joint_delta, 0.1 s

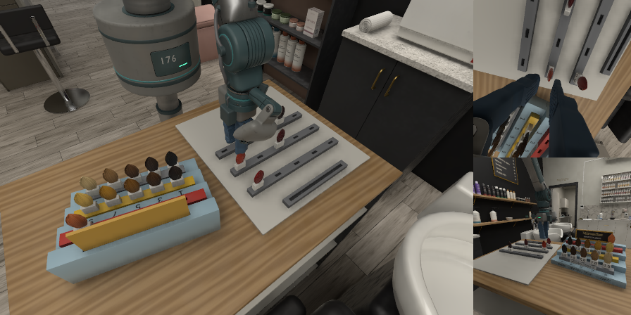R joints 5 53 90 0 37 87, 636 -57 119, 0 0 -100, 100 -3 0, 23. Torso joints 382. Base. Camera 954 -311 551, -52 40 -76, 59 80 2

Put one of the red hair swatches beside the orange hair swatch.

R492503500505496503500 B500500500
